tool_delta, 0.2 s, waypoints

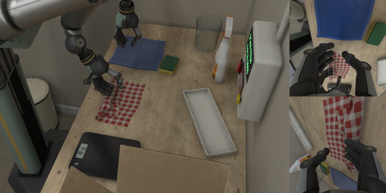R -119 903 922, 56 82 -14, -79 57 20, 40, tips 0 -31 145, 23 26 146, 0 26 146, -23 26 146. L -67 824 1114, 0 100 0, 97 0 -24, 21, tips 0 20 145, 23 -18 147, 0 -18 146, -23 -18 146. Base. Camera 966, 0 72 69, 100 0 0

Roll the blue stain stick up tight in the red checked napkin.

R501482517510500500503t500500500i500503501m500503501r500503501 L500501500500500500501t500500500i500500500m500500500 B500500500
